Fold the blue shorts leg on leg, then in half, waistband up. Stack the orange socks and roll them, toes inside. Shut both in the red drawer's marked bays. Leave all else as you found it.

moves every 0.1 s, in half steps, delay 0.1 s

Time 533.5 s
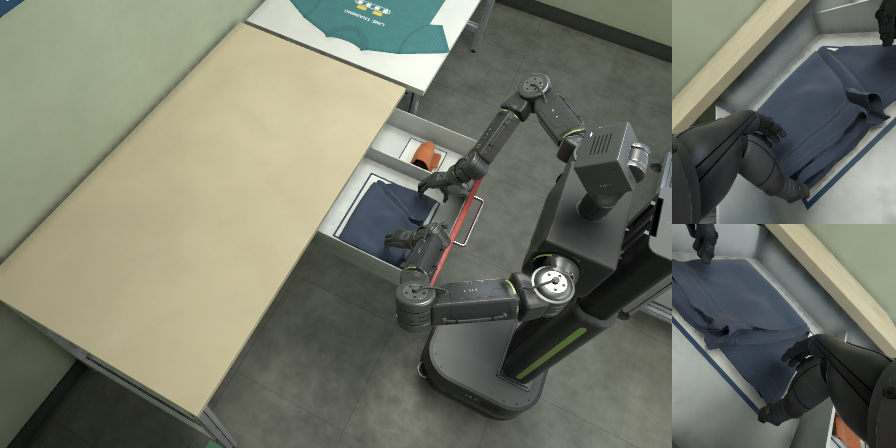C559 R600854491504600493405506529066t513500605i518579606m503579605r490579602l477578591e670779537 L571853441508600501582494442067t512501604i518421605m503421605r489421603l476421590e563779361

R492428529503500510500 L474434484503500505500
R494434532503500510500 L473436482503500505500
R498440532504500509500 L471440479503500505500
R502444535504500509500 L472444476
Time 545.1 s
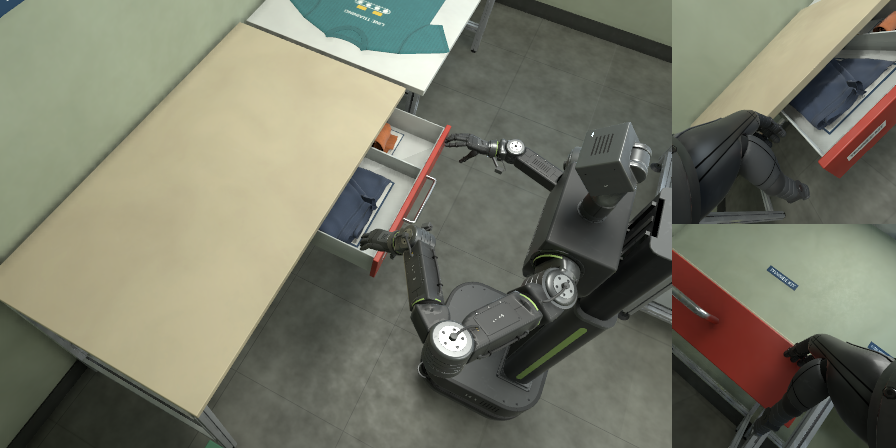C559 R624858542429569514433428518081t513489603i518588605m503590605r490590602l476588586e722838480 L549819420503600504582500442067t512501604i518421605m503421605r489421603l476421590e573761331

R450498525e463506539
R451498527e461504538
R451498527e461502538
R450498525e458502537
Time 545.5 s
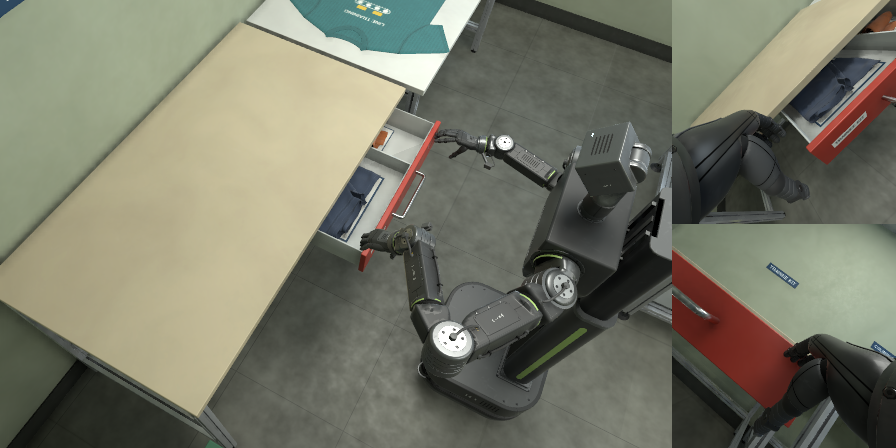C559 R616858547429569514433428518081t513489603i518588605m503590605r489590602l476588586e716839486 L549819420503600504582500442067t512501604i518421605m503421605r489421603l476421590e573761331

R450498525e457502535
R450498525r499505498e454500534
R450498525501500497500e454500532
R451498527e451498531
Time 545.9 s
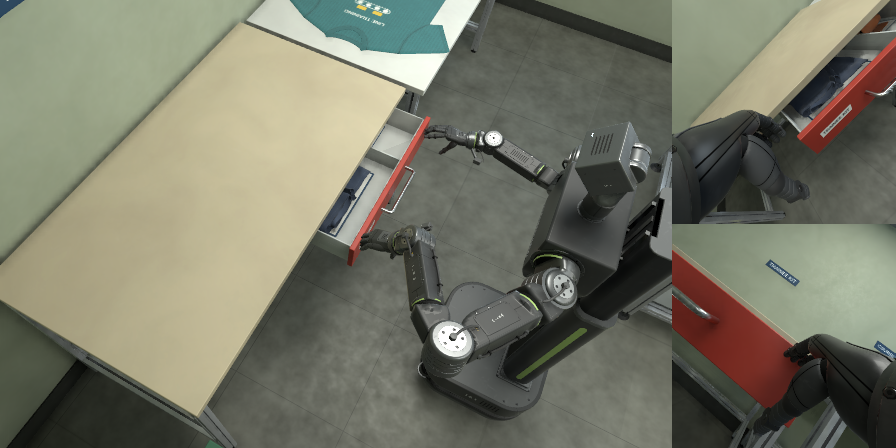C559 R607858552429569514433428518081t513489603i518588605m503590605r489590602l476588586e708839492 L549819420503600504582500442067t512501604i518421605m503421605r489421603l476421590e573761330

R450498525e450498530
R450498525500500500500e449496528
R450498525
R450498525
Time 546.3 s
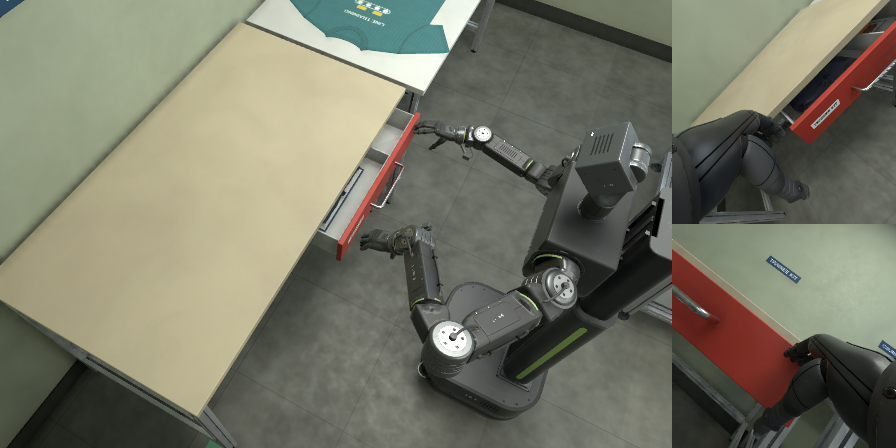C559 R598858556429569514433428518081t513489603i518588605m503590605r489591602l476588586e700839497 L549819420503600504582499442067t512501604i518421605m503421605r489421603l476421590e573761330

R452498524
R457498522r500504499
R461498520
R468498516
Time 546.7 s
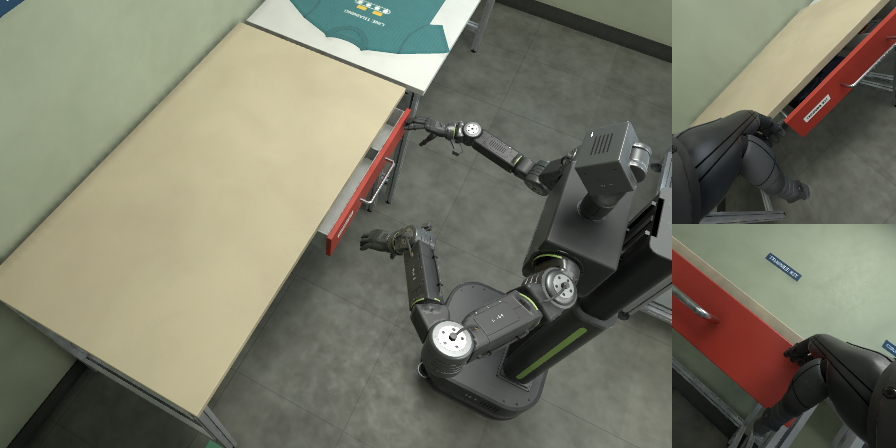C559 R591858560429569514433428518081t513489603i518588605m503590605r489591602l476588586e690838501 L549819420503600504582499442067t512501604i518421605m503421605r489421603l476421590e573761330

R471498514
R477498512
R480498510
R487500506r499504499
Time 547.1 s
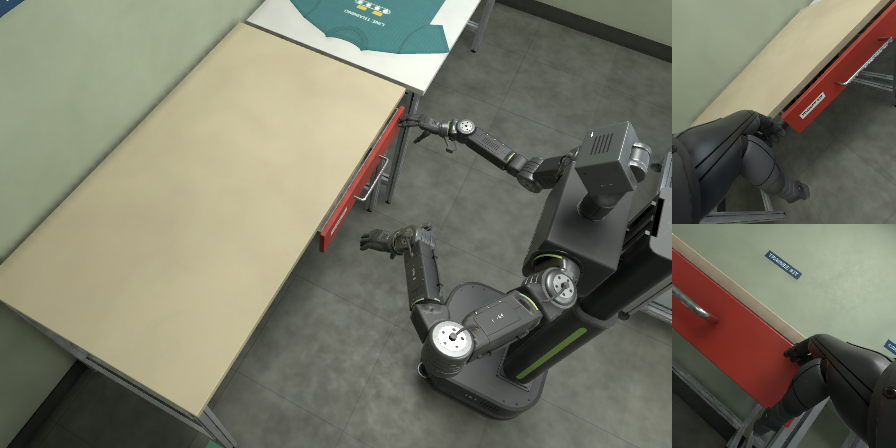C559 R585858563429569514433428518081t513489603i518588605m503590605r490590602l476588586e684837503 L549819420503600504582499442067t512501604i518421605m503421605r489421603l476421590e573761330

R491500504
hold
hold
hold
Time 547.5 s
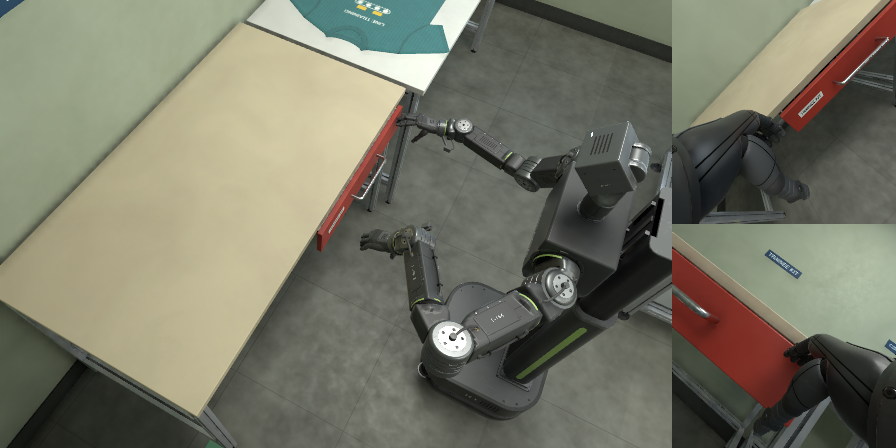C559 R583858564429569514433428518081t513489603i518588605m503590605r490591602l476588586e682836503 L549819420503600504582499442067t512501604i518421605m503421605r489421603l476421590e573761330

hold
Rr499503500
hold
hold
hold
Rr499503498
hold
hold
hold
R502498499r500502499
hold
hold
Rr500501500
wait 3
Rr500500501
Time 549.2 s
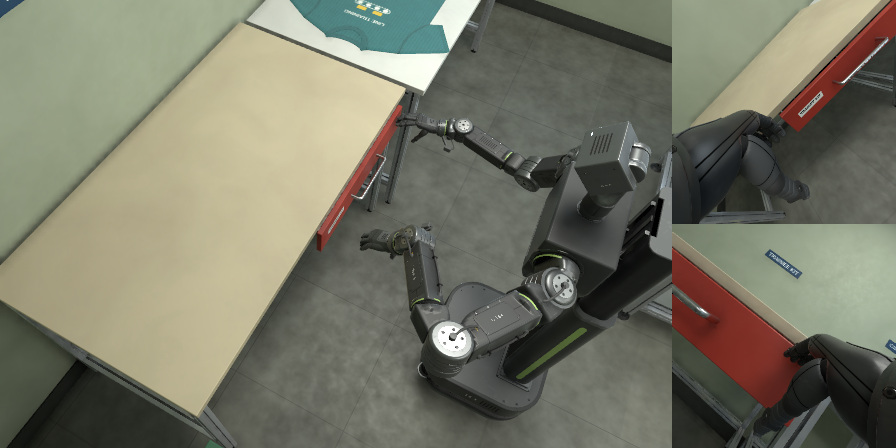C559 R583858564429569514433428518081t513489603i518588605m503590605r489591602l476588586e682836504 L549819420503600504582499442067t512501604i518421605m503421605r489421603l476421590e573761330

hold
hold
Rr500499500
hold
Rr500499499
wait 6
R500498500
R498498501
R496498500
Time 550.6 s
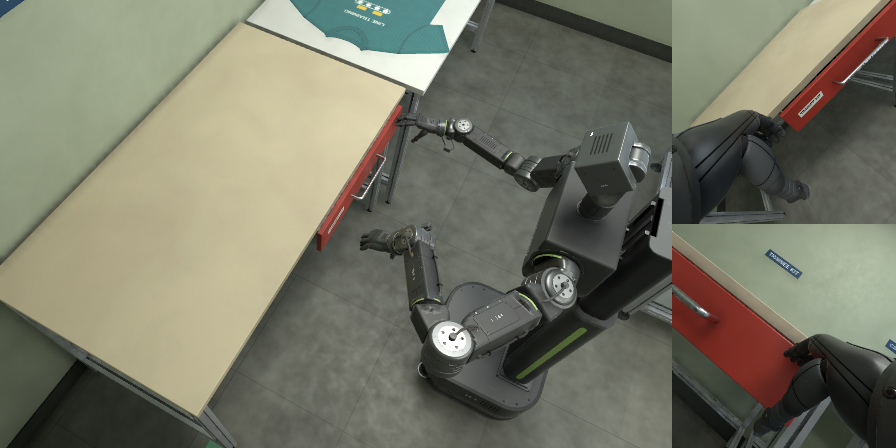C559 R583858564429569514433428518081t513489603i518588605m503590605r490590602l476588586e682836504 L549819420503600504582499442067t512501604i518421605m503421605r489421603l476421590e573761330

R494498501
R492500502
R491500504r500502500
R491500504
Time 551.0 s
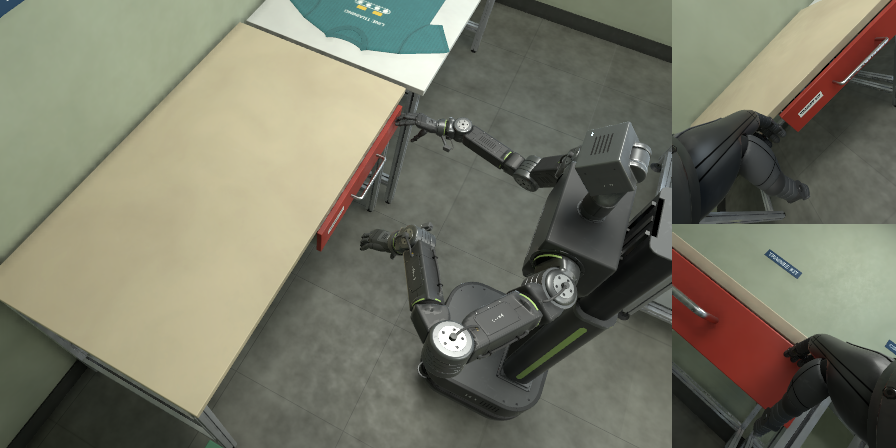C559 R583857564429569514433428518081t513489603i518588605m503590605r490588602l476588586e681836504 L549819420503600504582500442067t512501604i518421605m503421605r489421603l476421590e573761330

R490500503
R492500502r499503500
R492500502
R492500502r499503500
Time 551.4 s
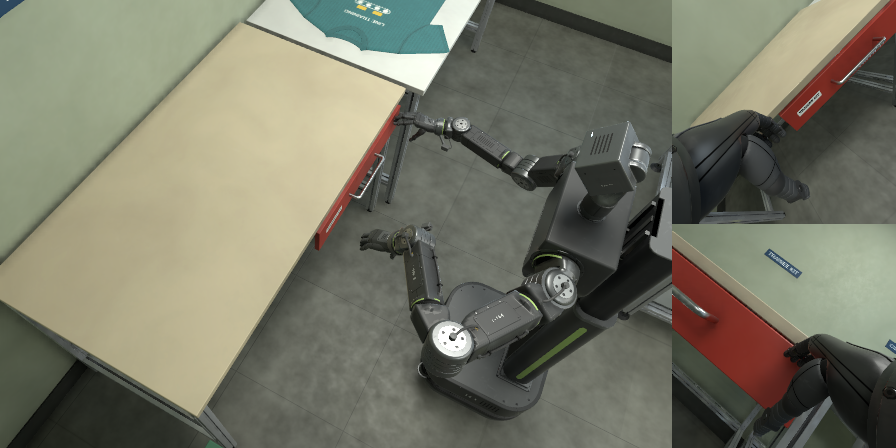C559 R581858565429569514433428518081t513489603i518588605m503590605r490589602l476588586e679836504 L549819420503600504582499442067t512501604i518421605m503421605r489421603l476421590e573761330

R490500503
R490500503
R493500504r500503499
R493498504r500503499
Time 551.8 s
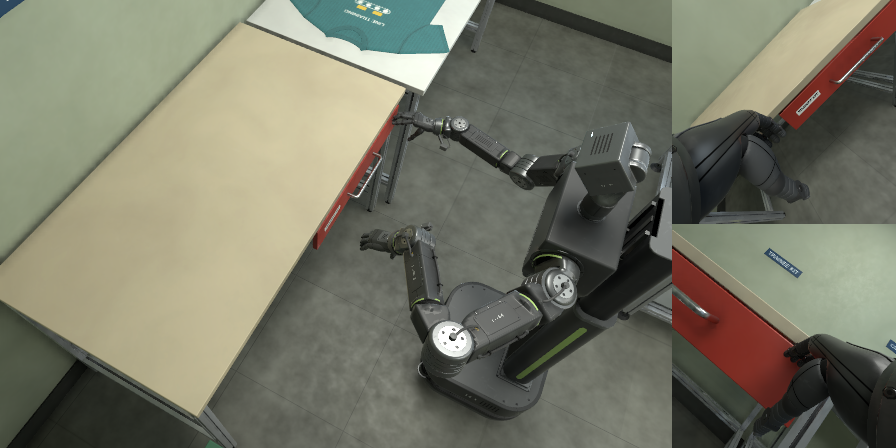C559 R580858566429569514433428518081t513489603i518588605m503590605r489589603l476588586e677835504 L549819420503600504582499442067t512501604i518421605m503421605r489421603l476421590e573761330

R493498504
R490498503
R490500503
R492500502r499504498
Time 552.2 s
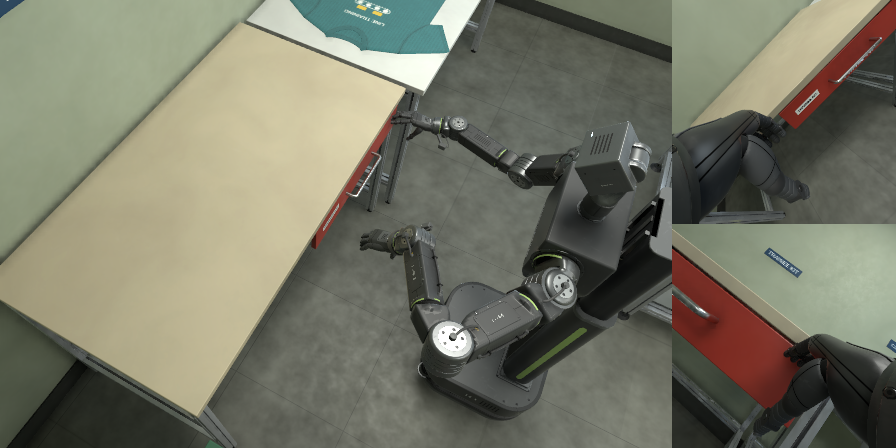C559 R579858566429569514433428518081t513489603i518588605m503590605r490589603l476588586e676835505 L549819420503600504582499442067t512501604i518421605m503421605r489421603l476421590e573761330

R502498499500500500500
R502500499
hold
Rr500504499
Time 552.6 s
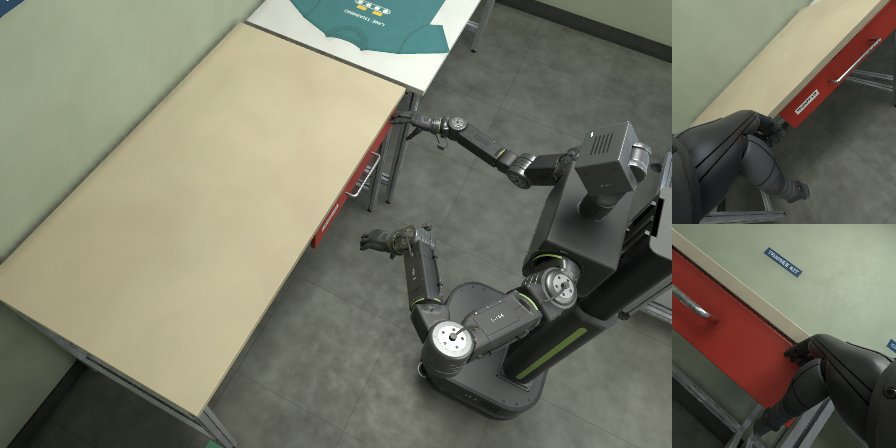C559 R578858566429569514433428518081t513489603i518588605m503590605r489590602l476588586e675835505 L549819420503600504582499442067t512501604i518421605m503421605r489421603l476421590e573761330

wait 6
Rr500503499
hold
hold
hold
Rr499502500
hold
hold
hold
hold
Rr499503499
hold
hold
hold
R511496495
R521494487
R540492478r500500499
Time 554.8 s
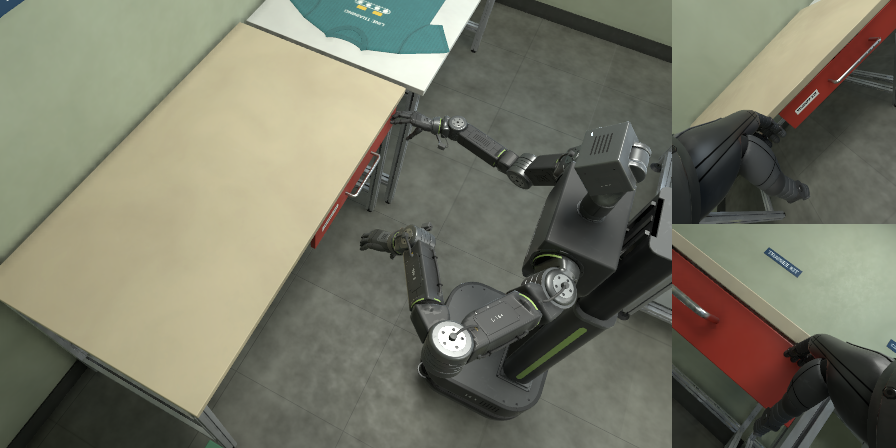C559 R579858566429569514433428518081t513489603i518588605m503590605r489591602l476588586e676835505 L549819420503600504582499442067t512501604i518421605m503421605r489421603l476421590e573761330

R556490469r501498500
R566488467
R570486465
R570486465
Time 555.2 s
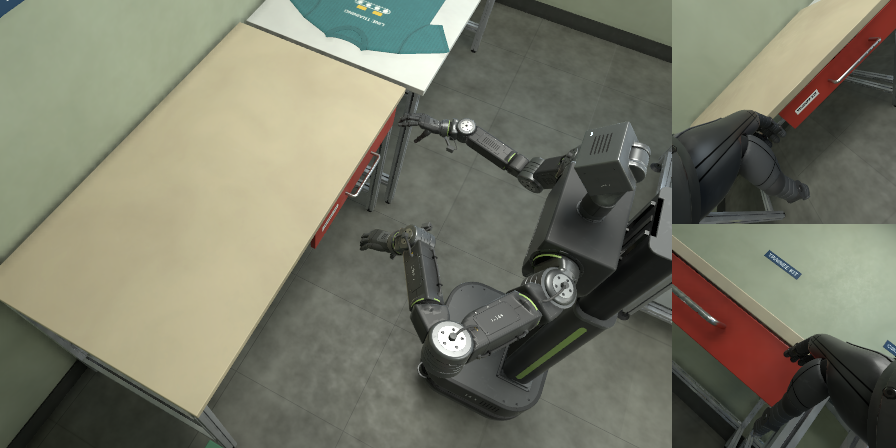C559 R587856562429569515433428518081t513489603i518588605m503590605r489591602l476588586e687837502 L549819420503600504582499442067t512501604i518421605m503421605r489421603l476421590e573761330

R570488465
R570488465
R568488466
R555490472e561494483
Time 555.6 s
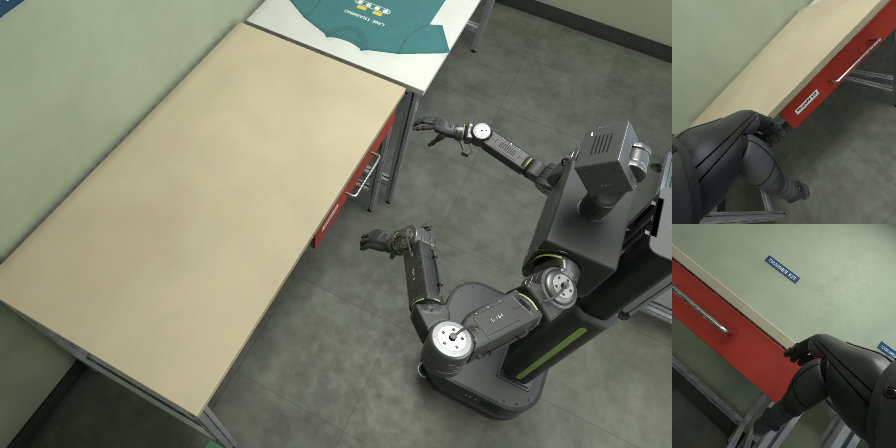C559 R599854556429569515433428518081t513489603i518588605m503590605r490591602l476588586e701838498 L549819420503600504582499442067t512501604i518421605m503421605r489421603l476421590e573761330

R541492479e544492489
R523494488e524494495
Re507498496
hold
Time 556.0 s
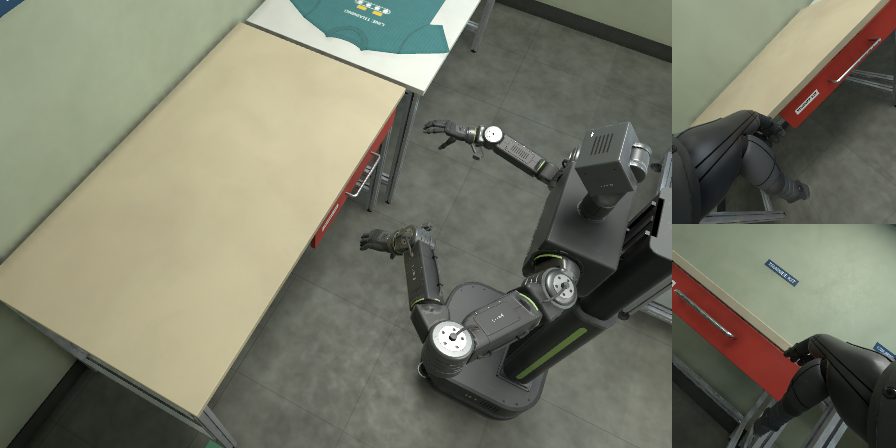C559 R607852552429569514433428518081t513489603i518588605m503590605r490591602l476588586e709837495 L549819420503600504582499442067t512501604i518421605m503421605r489421603l476421590e573761330

hold
R502500499
hold
hold
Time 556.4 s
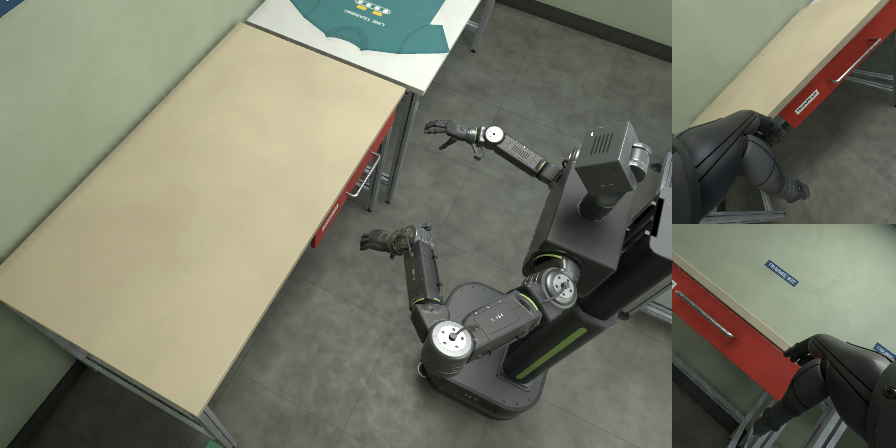C559 R607852552429569514433428518081t513489603i518588605m503590605r490591602l476588586e710837495 L549819420503600504582499442067t512501604i518421605m503421605r489421603l476421590e573761330

hold
hold
hold
hold
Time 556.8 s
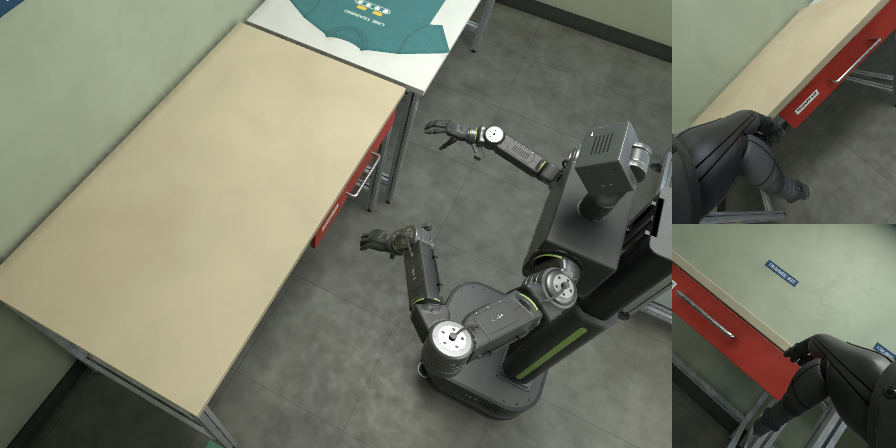C559 R607853552429569514433428518081t513489603i518588605m503590605r490591602l476588586e709837495 L549819420503600504582499442067t512501604i518421605m503421605r489421603l476421590e573761330

done
